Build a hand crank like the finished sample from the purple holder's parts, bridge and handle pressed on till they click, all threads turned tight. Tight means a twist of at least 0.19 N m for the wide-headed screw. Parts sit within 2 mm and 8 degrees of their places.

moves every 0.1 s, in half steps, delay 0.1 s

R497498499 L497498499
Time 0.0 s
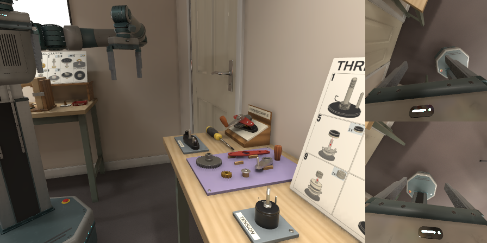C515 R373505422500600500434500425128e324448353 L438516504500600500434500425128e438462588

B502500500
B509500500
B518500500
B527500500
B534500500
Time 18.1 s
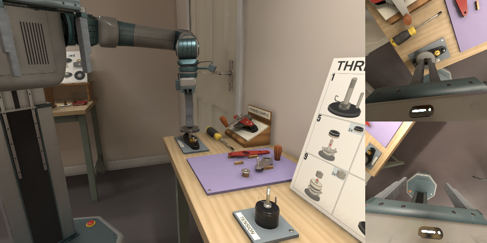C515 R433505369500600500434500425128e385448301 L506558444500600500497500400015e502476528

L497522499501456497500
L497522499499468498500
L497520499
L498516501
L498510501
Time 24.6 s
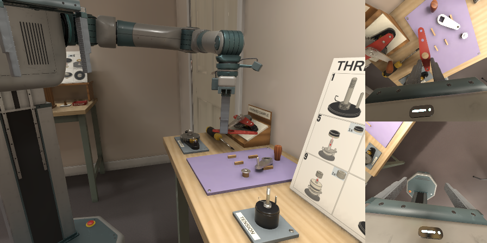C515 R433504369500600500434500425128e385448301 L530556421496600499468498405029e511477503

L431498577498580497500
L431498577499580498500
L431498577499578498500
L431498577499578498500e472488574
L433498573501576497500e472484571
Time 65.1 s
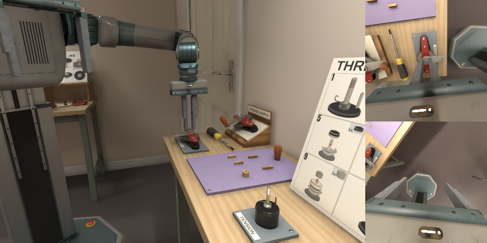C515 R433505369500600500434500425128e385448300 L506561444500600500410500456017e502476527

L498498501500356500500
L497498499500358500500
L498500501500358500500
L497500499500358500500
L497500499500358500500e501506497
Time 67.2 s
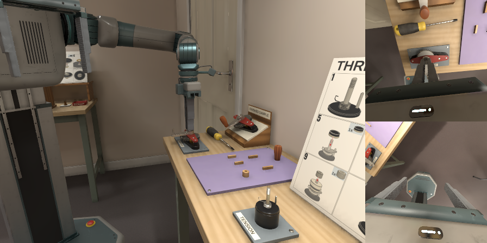C515 R433505369500600500434500425128e385448301 L506561444499600500506500400009e502477528

L497502499499644498500
L498502501500644500500
L498502501502644499500e504494492
L497502499502644499500
L497502499500644500500
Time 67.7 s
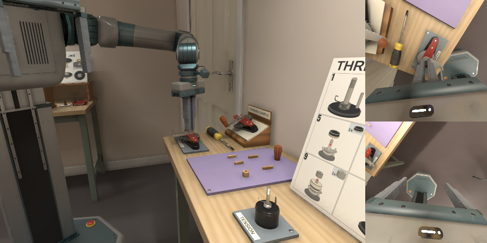C515 R433504369500600500434500425128e385448301 L506561444500600500417500444009e502476527

L497502499500644500500
L497502499500644500500
L497502499500644500500e503492498
L497502499500644500500
L497502499500644500500
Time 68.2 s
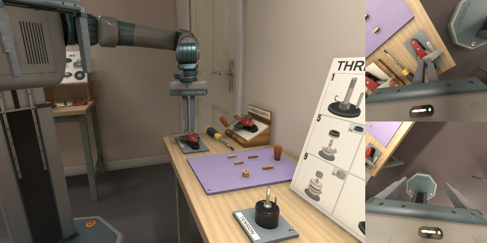C515 R433505369500600500434500425128e385448301 L506561444500600500410500543009e502475527

L497502499500644500500
L497502499500646500500
L497502499500646500500e502496496
L497502499500644500500
L497502499500644500500
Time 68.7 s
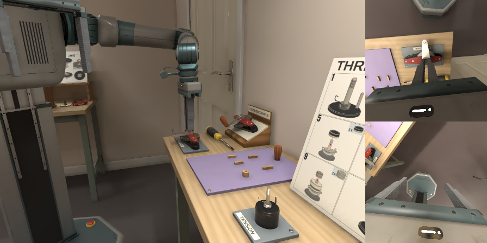C515 R433504369500600500434500425128e385448300 L506561444500600500492500600009e502474527

L497502499500644500500
L497502499498644501500e502494496
L497502499498644501500
L497502499500644500500
L497502499500620500500
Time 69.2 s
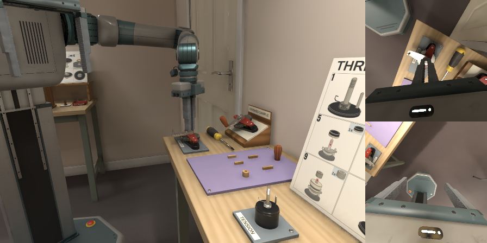C515 R433505369500600500434500425128e385448300 L506561444500600500582500557009e502473527

L497502499500576500500
hold
hold
hold
hold
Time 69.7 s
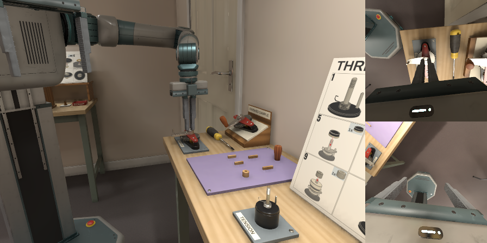C515 R433504369500600500434500425128e385448301 L506561444500600500596500527009e503473527

L497498499500500500510
L497496499500494500508
L498496501500456500500
L498496501500412500500e501500497
L497496502502380499500
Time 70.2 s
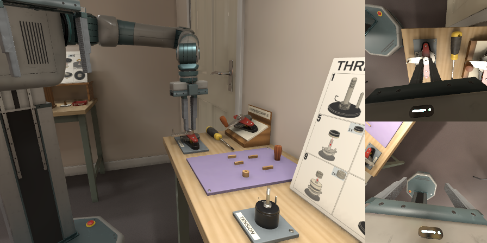C515 R433505369500600500434500425128e385448300 L506561444499600500588501547017e502473527

L497496499502366499500
L497496499502364499500
L499498498499362498500e501504497
L498498501499362498500
L497498499499362498500
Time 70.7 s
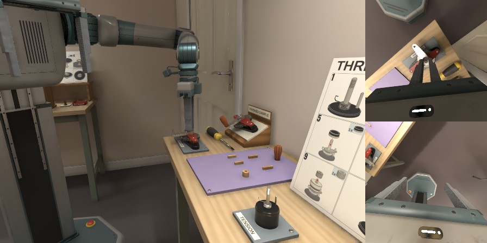C515 R433505369500600500434500425128e385448300 L506561444500600500510500600017e502474527

L497496499500362500500
L497498499500362500500e503502493
L497498499500362500500
L497498499500362500500
L497498499500362500500
